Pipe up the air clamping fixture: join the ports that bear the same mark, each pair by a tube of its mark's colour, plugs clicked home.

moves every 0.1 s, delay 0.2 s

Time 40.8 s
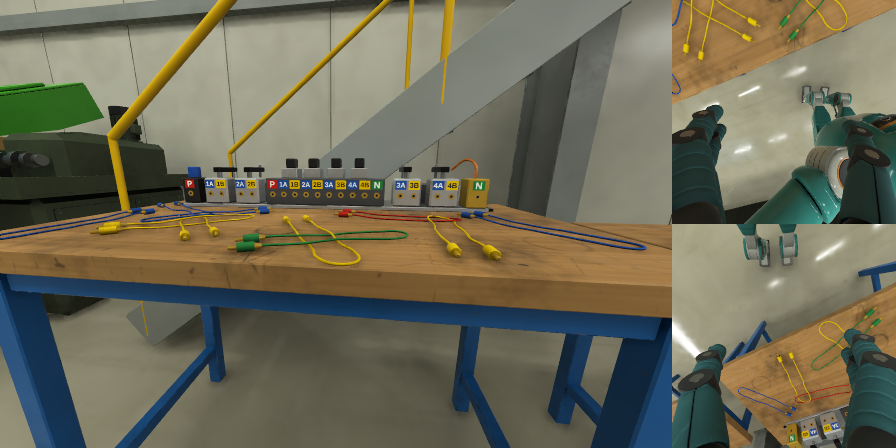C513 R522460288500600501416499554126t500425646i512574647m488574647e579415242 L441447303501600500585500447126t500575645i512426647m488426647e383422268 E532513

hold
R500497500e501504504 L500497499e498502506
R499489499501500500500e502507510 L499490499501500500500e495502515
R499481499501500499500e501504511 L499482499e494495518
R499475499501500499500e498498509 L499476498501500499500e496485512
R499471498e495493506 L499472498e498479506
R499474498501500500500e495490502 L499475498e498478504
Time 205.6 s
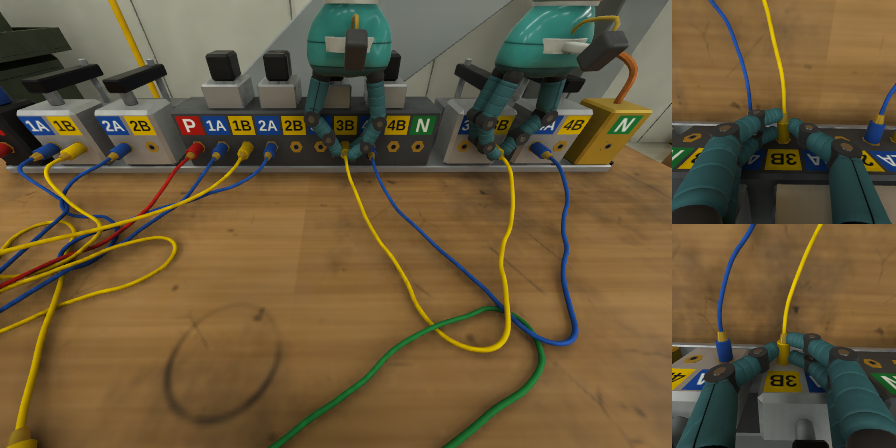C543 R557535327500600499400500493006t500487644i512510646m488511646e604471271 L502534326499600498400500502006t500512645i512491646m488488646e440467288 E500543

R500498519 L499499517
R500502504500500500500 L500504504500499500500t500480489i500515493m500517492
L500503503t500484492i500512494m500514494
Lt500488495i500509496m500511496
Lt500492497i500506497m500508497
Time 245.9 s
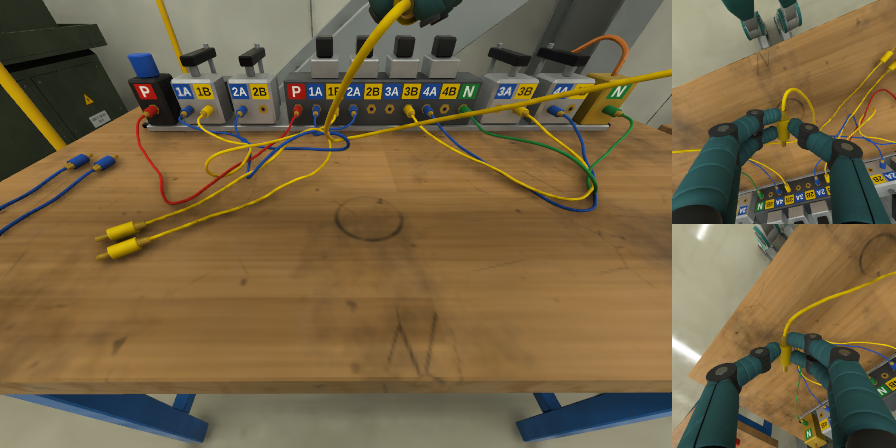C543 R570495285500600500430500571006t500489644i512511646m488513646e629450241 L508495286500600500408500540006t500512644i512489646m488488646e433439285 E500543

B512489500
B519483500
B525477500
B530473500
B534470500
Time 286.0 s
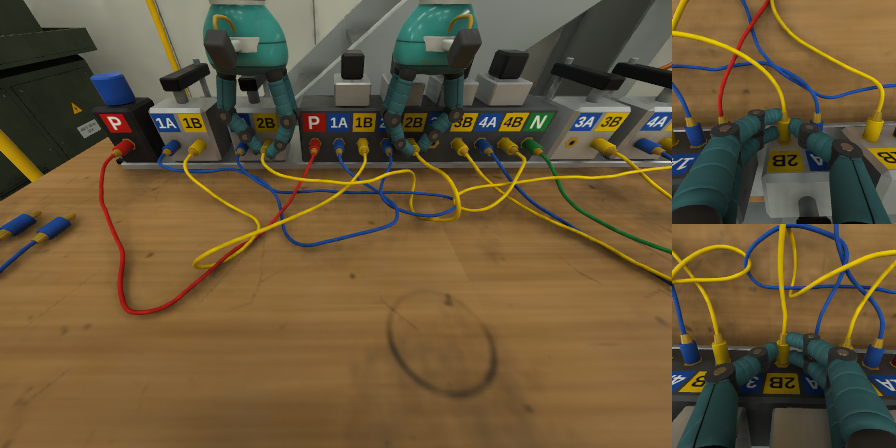C543 R527534329501600499400500493006t500486645i512509646m488510646e582477281 L474534329499600499400499508006t500513645i512490646m488488647e416463285 E500543

R500497517 L499498517502499499500
R500501503501500500500 L500501503501500500500
R500501502 L500501501501500500500
hold
hold
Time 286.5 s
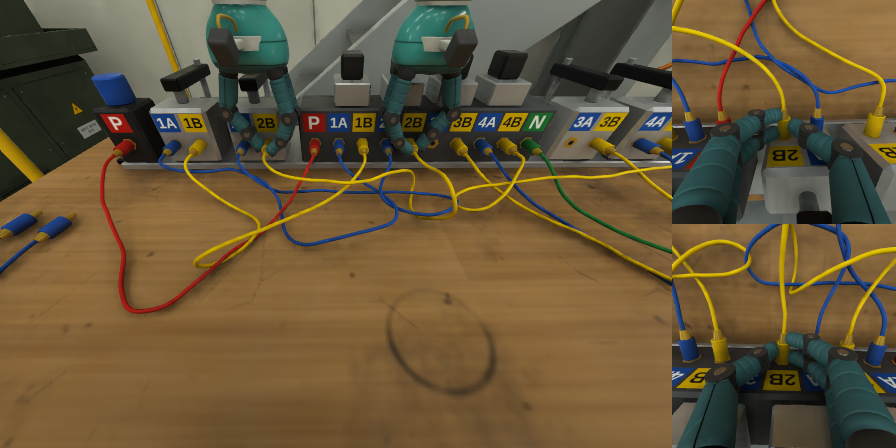C543 R527535330501600499400501493006t500487645i512509646m488511646e581477281 L474534330499600499400499508005t500512645i512491646m488489647e417463285 E500543

hold
hold
R500498502502501501500 L500500501502500499500
R500498501 L500499500
hold
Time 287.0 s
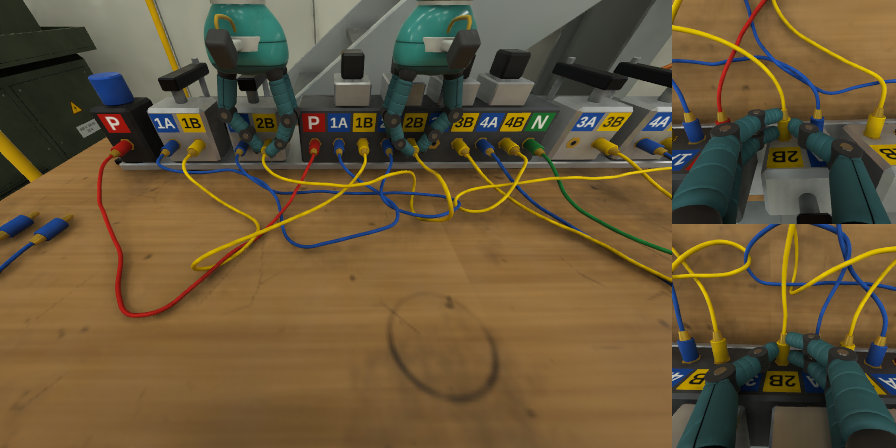C543 R527535330501600499400501493006t500487645i512509646m488511646e582477280 L474534329499600499400500507005t500512645i512491646m488489647e416463284 E500543

R500499501 L500500500
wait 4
L500500499
hold
hold
L500500501
Rt500522489i500484492m500483492 L500500503i500520490m500522489
Rt500508497i500495498m500494498 L500500503t500481490i500513493m500516492
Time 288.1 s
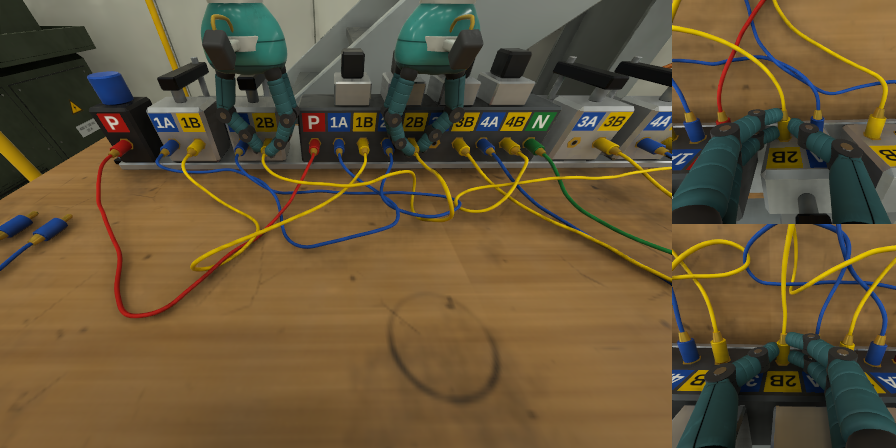C543 R527535329500600500400500493006t500487645i512509646m488511646e583477279 L474534329500600501400500507005t500512645i512491646m488489647e415463284 E500543

Rt500499500i500501500m500501500 L500500503500500500500t500495497i500501498m500503497
Rt500498500i500502500m500502500 Lt500505501i500493501m500495500
Rt500497500i500503500m500503500 Lt500507501i500492501m500494500
Rt500497500i500503500m500503500 Lt500507501i500492501m500494500
R500500500i500503500 Lm500495500
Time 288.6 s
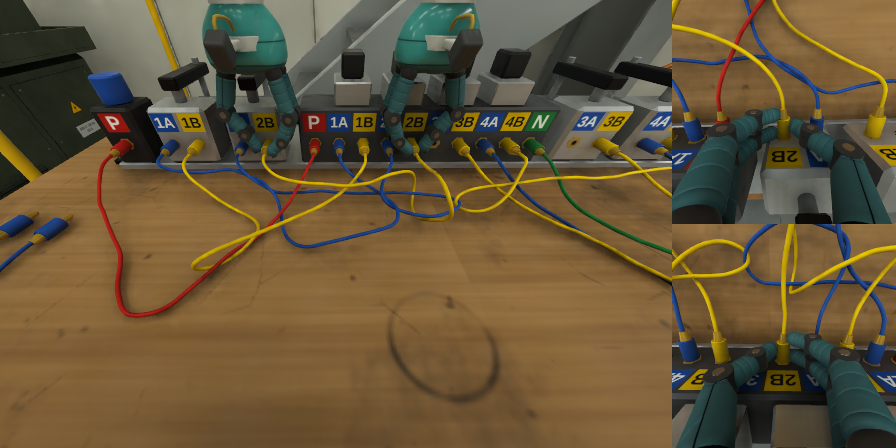C543 R527534329500600500400500493012t500484645i512512646m488513647e583477279 L474534330500600500400500507014t500516645i512485646m488485646e416463284 E500543

Rt500500499m500502500 Lt500501500i500499500m500495501
Rm500502500
Lt500499500
R500499500m500501500 L500499500
R500496499 L500495497m500499500
R500491498t500497501i500504500m500504500 L500490494t500502500i500498500m500497500
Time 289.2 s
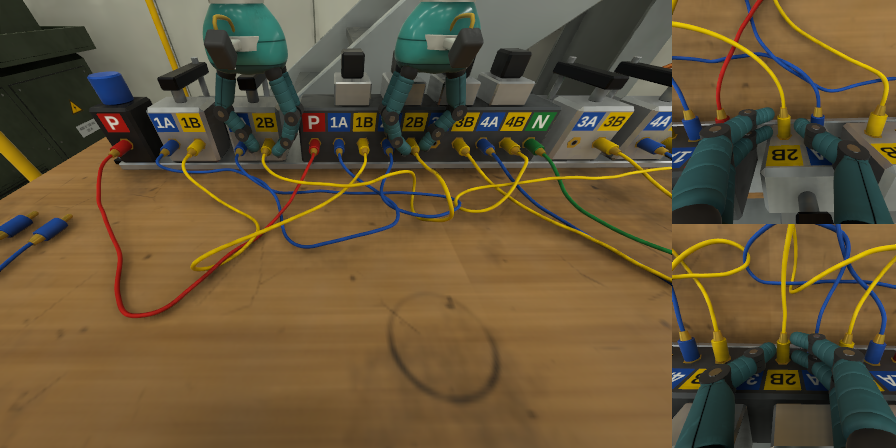C543 R527534329500600500400500494015t500483644i512515646m488516647e583477279 L474534330500600501400500507021t500519645i512482647m488480647e416463284 E500543

R500483494i500505500 L500483492m500499500
R501477489t500497501 L500477488
R501470477t500498500i500503500 L500470477m500501500
R500468464500502499500m500501500 L498468465499502501500
R500476456500514499500t500499500 L492477456499511501500e476482489
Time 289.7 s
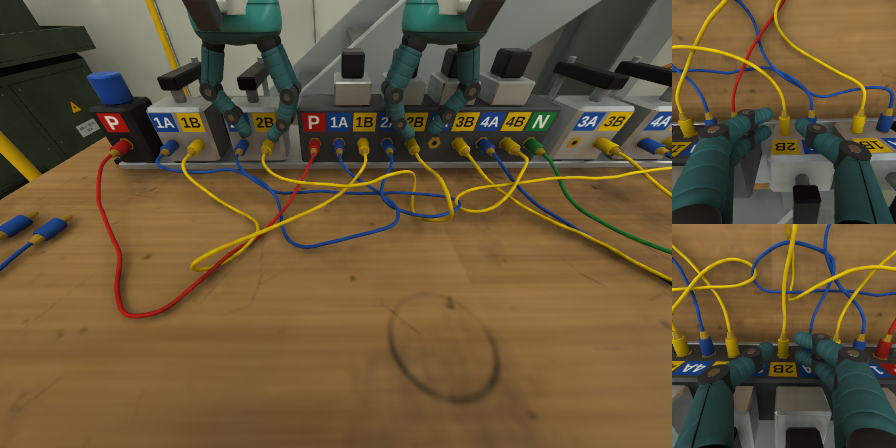C543 R527524323500600501400500493023t500480645i512520646m488520647e587473278 L474523323500600501400500507025t500521646i512480647m488478647e411457282 E500543

R500489454499527500500 L486490455499521500500e473488487
R500497463499531500500 L487498465499524500500
R499499475499527500500e508496497 L490501478499521500500
R499501488499516500500e505492498 L495501490499513500500
L498500497
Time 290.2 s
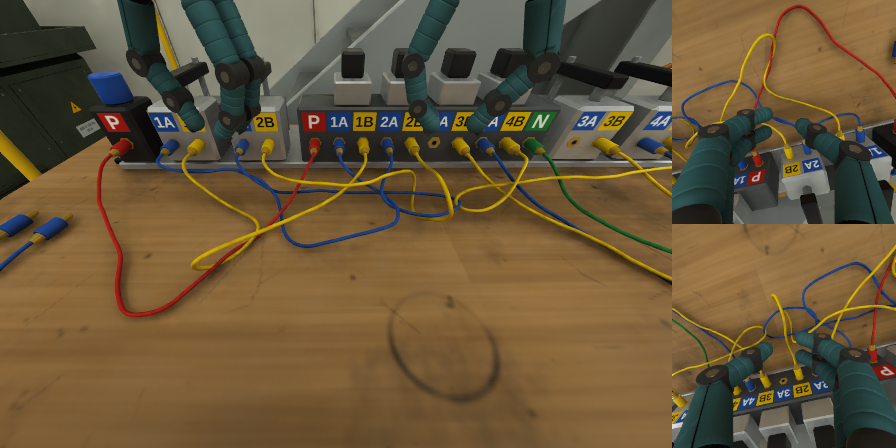C543 R527517304500600501405500530024t500479645i512520646m488520647e594472276 L469517304500600501407500536025t500521646i512480647m488479647e400452277 E500543

R500500500 L500500499
hold
hold
hold
B499502503
B498507511
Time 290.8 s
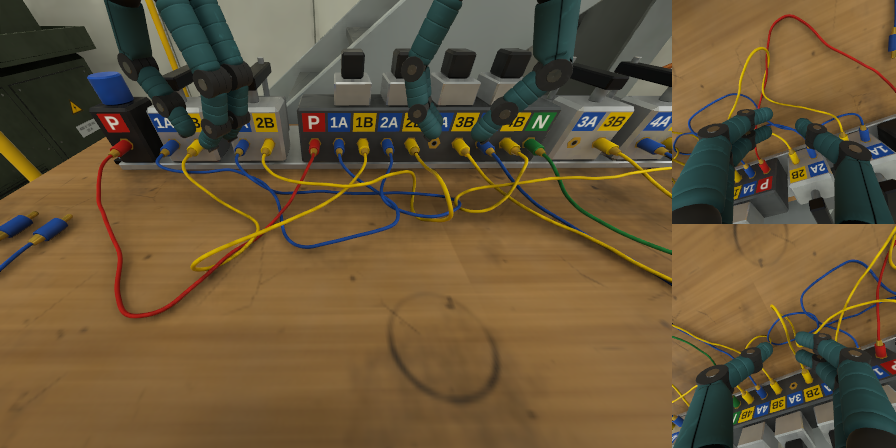C543 R527517302500600500408500539024t500479645i512520646m488520647e595470275 L468517302500600500410500543025t500521646i512480647m488479647e398452276 E500543

L499500500 B497514523
B495521535
B494527544
B493531549
B492532551
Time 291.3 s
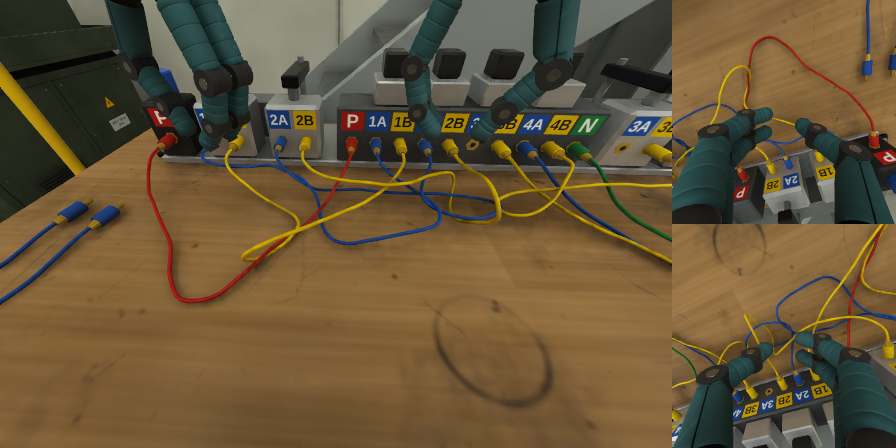C543 R527517302500600500408500539024t500479645i512520646m488520647e595470275 L468517303500600500410500543025t500521646i512480647m488479647e398452276 E500543

B492531550
B493528546
B494524540
B496518531
B498511519
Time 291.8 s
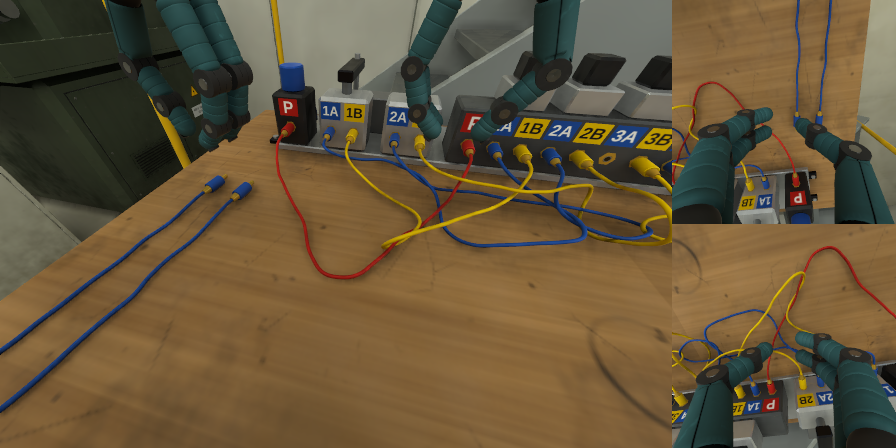C543 R527517302501600500408501539024t500479645i512520646m488520647e595470275 L468517303500600500410500543025t500521646i512480647m488479647e399452276 E500543

hold
hold
hold
hold
hold
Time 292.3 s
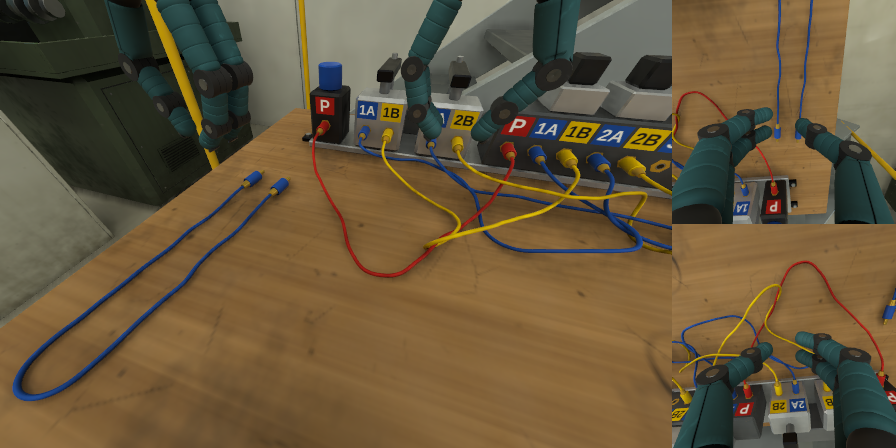C543 R527517302500600500408500539024t500479645i512520646m488520647e595470275 L468517303500600500410500543025t500521646i512480647m488479647e398452276 E500543

hold
hold
R500500501 L500501502
R497500503 L499504513
R494500507500501500500 L499510526
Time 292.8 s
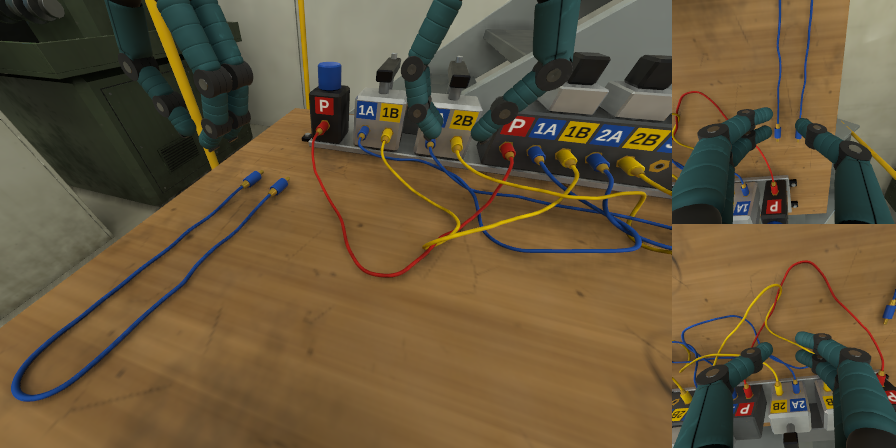C543 R527517302500600500408500539024t500479645i512520646m488520647e595470275 L468517303500600500410500543025t500521646i512480647m488479647e398452276 E500543

R491501511500502500500 L499522537
R489501513500503500500 L499533541
R491500510 L499533531
R494500507500501501500 L499524518
L500513507
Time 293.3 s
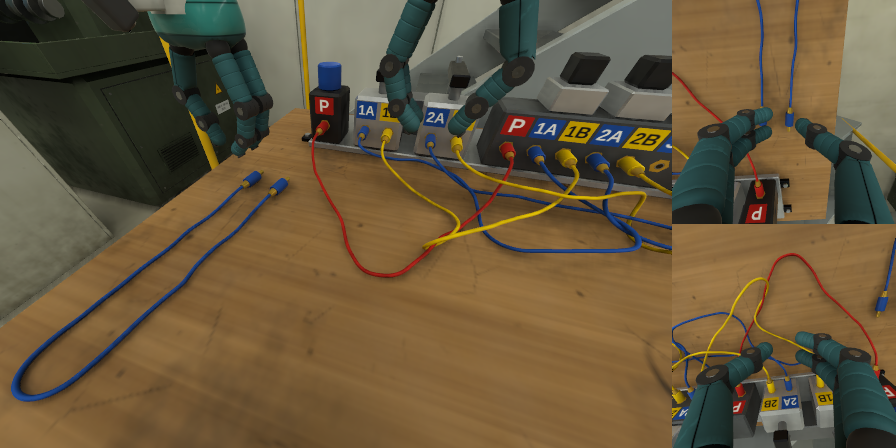C543 R522518307501600500409501542024t500479645i512520646m488520647e590470278 L467530320500600499410500543025t500521646i512480647m488479647e405461280 E500543

R499500500500501500500
hold
L499500500
hold
hold
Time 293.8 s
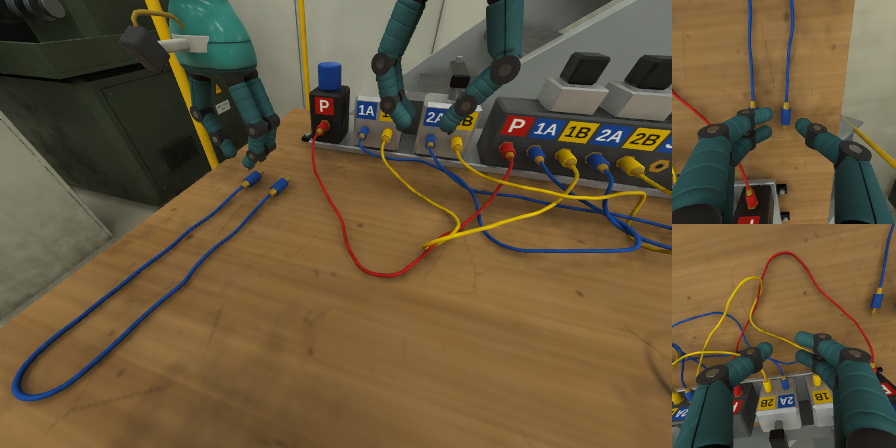C543 R521518308500600500410500543024t500479645i512520646m488520647e589470278 L467533322500600500410500543025t500521646i512480647m488479647e407463281 E500543

L501505501500499499500
L501510502
L500514502500499500500
L500515501
L500515500e502505501
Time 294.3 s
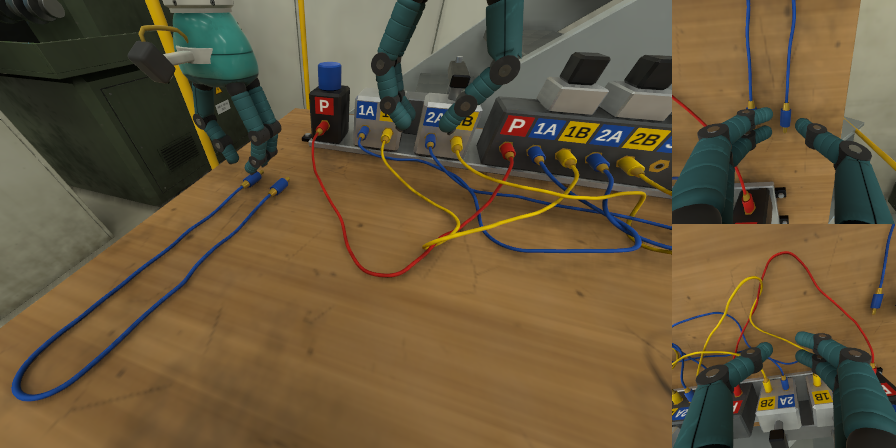C543 R521518308500600500410500543024t500479645i512520646m488520647e589470278 L468536323500600500409500542025t500521646i512480647m488479647e407464280 E500543

L500514500t500496500i500504500m500505500e502504500
L500512500t500495500i500505500
L500509500t500495500i500505500m500506500
R500501500 L500506500t500495500i500505500m500506500
Lt500495500i500505500m500505500
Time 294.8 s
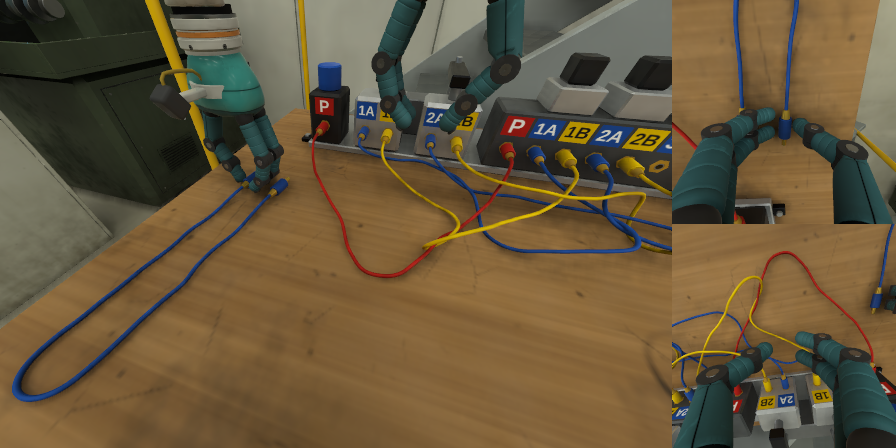C543 R522518308500600500410500543024t500479645i512520646m488520647e589470278 L467544323500600500409500542017t500518645i512483647m488483647e408467281 E500543

R500500501 Lt500495500i500505500m500505500
Lt500499500i500505500m500501500
Lt500498499i500501499m500502499
Lt500488495i500508496m500510496
Lt500477489i500516493m500517493
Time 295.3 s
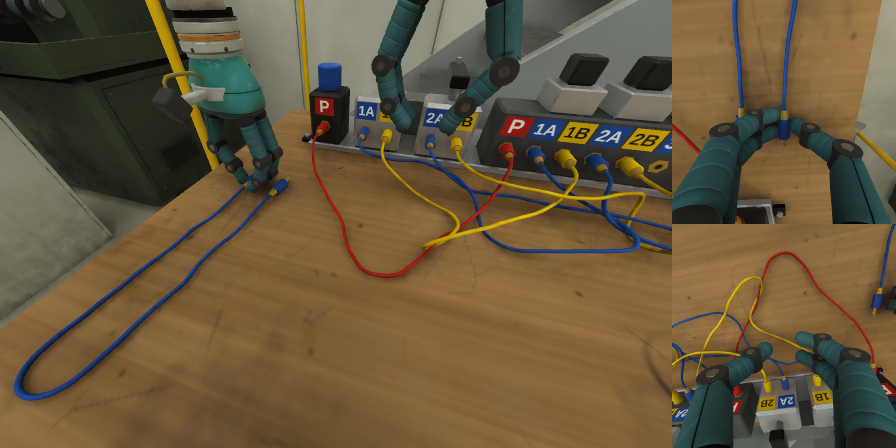C543 R522518308500600500410500543024t500479645i512520646m488520647e589470278 L468544323500600500409500542011t500515646i512488647m488486647e408468281 E500543

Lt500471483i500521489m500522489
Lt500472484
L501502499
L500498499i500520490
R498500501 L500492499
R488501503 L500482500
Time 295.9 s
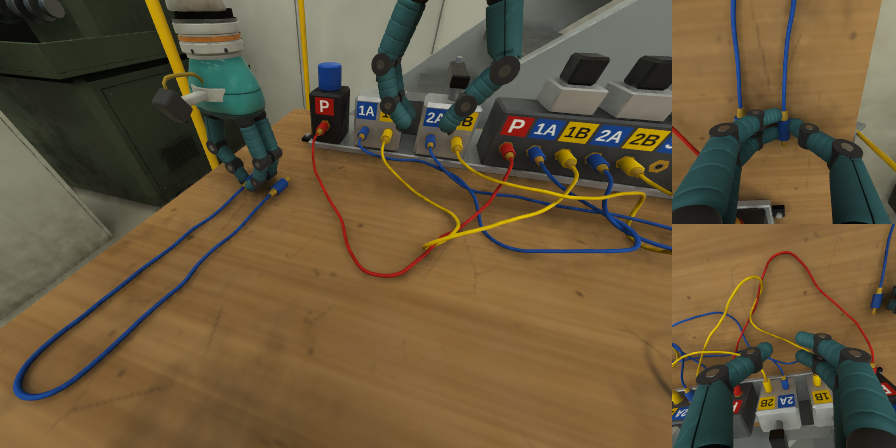C543 R522518308500600500410500543024t500479645i512520646m488520647e589470278 L467544323500600500409500542006t500512645i512490646m488488646e408468281 E500543

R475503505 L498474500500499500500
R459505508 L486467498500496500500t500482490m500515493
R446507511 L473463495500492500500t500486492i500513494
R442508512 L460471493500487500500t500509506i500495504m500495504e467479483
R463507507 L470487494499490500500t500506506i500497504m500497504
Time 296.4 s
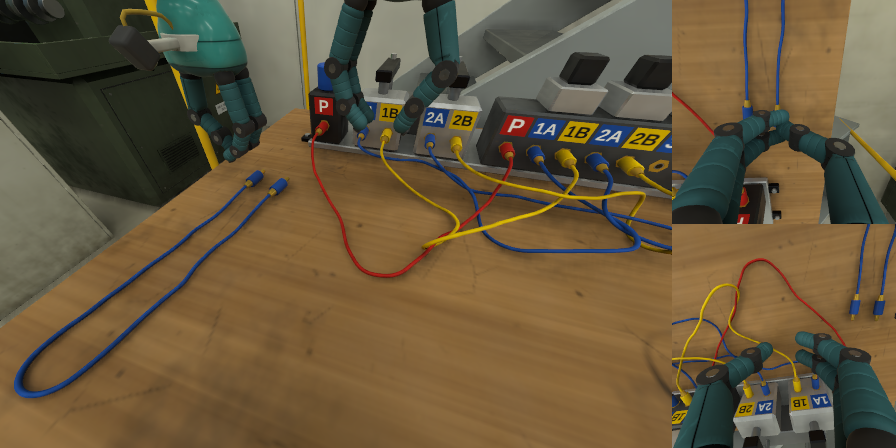C543 R508519312500600500410500543024t500479645i512520646m488520647e578471282 L463531322500600500407500538000t500500639i512497642m488497642e404462280 E500543

R488503502 L489497498499496500500i500499503m500499503
Lt500502501i500499500m500499500
Lt500488494i500510496m500510496
Lt500478487i500518491m500518491
Lt500475484i500521489m500520489
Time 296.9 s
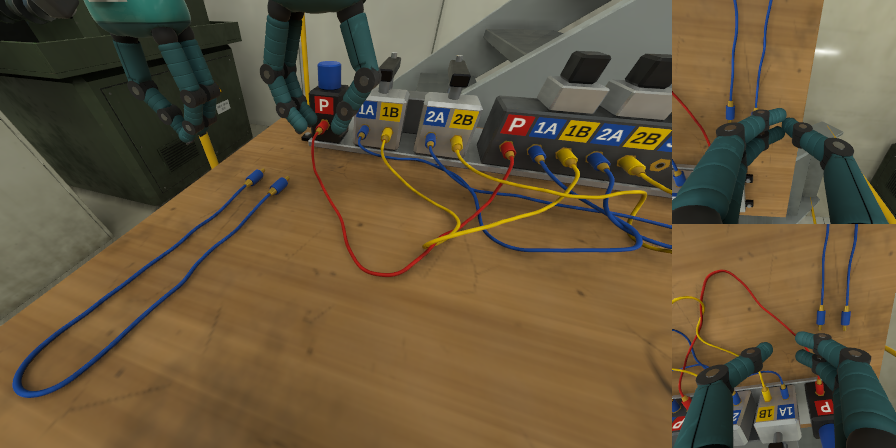C543 R495521314500600500410500543024t500479645i512520646m488520647e562471285 L454525321500600500404500527000t500506645i512495646m488494646e395456275 E500543

R503500499 L501501500t500480487i500516491m500516491
R511499498 L506503501500502500500t500493494i500505496m500505496
R522497496 L512506502500504500500t500511501i500489501m500489501
R534496493 L518511503500505500500t500521502i500481502m500481502
R541495491 L521513503500505500500t500520503
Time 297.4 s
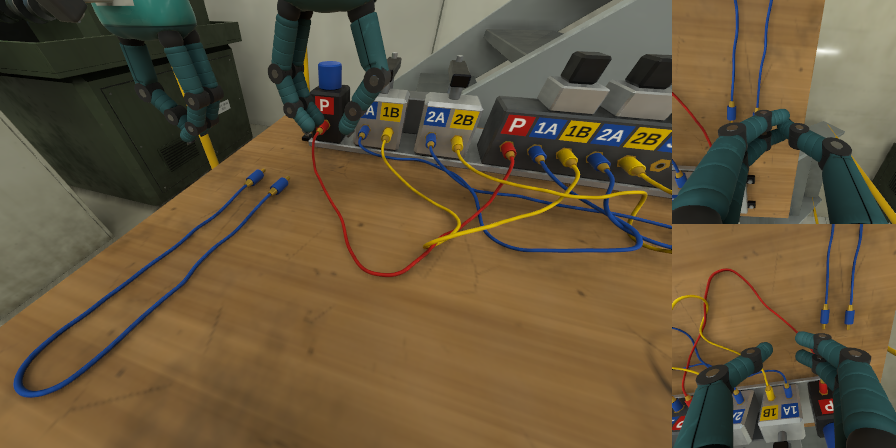C543 R498520314500600500410500543024t500479645i512520646m488520647e565471284 L456526321500600500404500529000t500502642i512497645m488497644e396457275 E500543

R542495491 L522513503500504500500t500513502m500489502
R537495492 L520511503500503500500t500504501
R528497494 L514509502
R517498496 L509506501
R507499498 Lm500501500
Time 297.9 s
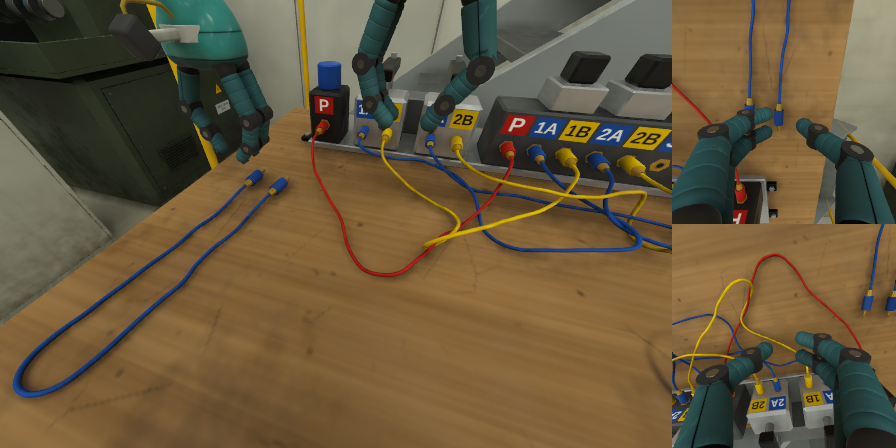C543 R519518309500600500410500543024t500479645i512520646m488520647e585471280 L466532322500600499407500536026t500522645i512479647m488479647e405461280 E500543

Li500501500
hold
hold
L501505501
L502510502501500500500
L502514502
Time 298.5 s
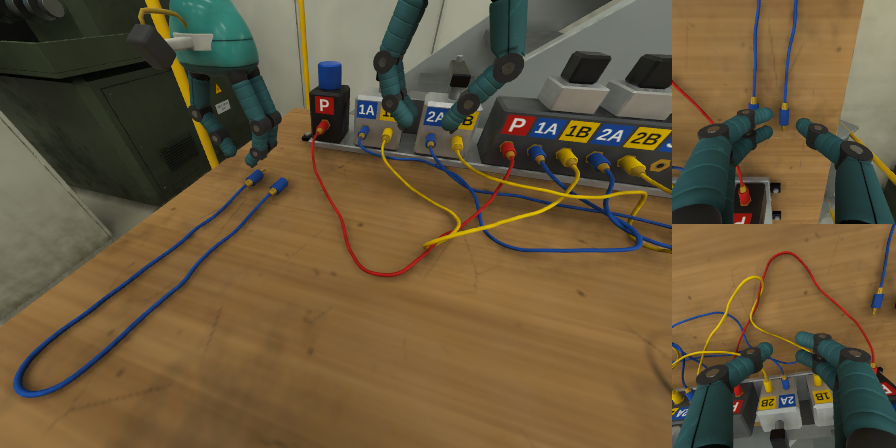C543 R522517308500600500410500543024t500479645i512520646m488520647e589471278 L468533323500600500407500536025t500522645i512480647m488480647e407462281 E500543

L501516502
L501516501
L500514500
L500511500
L500508500t500496500i500505500m500505500
